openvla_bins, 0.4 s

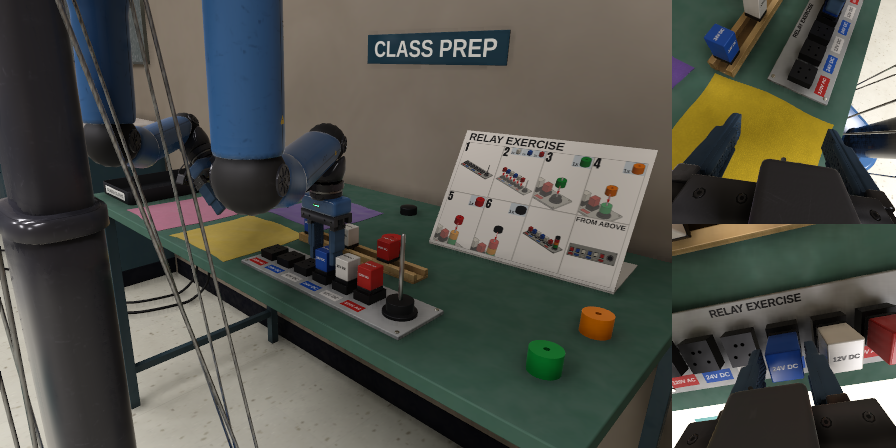R -19 62 1004, 0 95 31, 70 22 -68, 46. L -244 -51 1199, 57 82 -9, -51 27 -82, 94. Base. Camera 436, 1 -95 -31

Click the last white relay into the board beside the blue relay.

130 97 124 128 128 128 125 128 128 128 128 128 128 255 128 128 128
